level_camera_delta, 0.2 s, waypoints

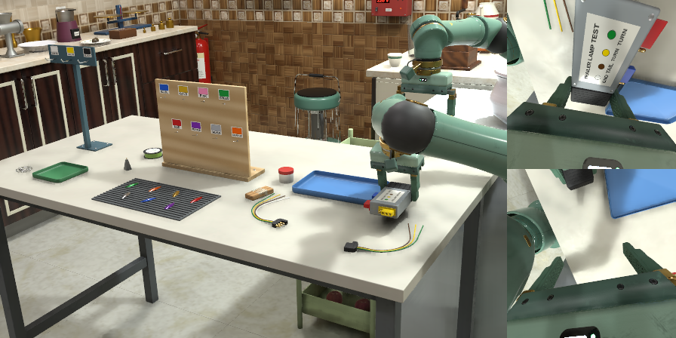R 400 426 1483, 0 100 -1, -83 0 55, 110. L 314 560 1357, 14 96 22, -85 0 53, 64. Camera 606, -2 34 94, 100 5 0

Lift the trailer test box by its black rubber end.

R500500500 L501523500500501501490
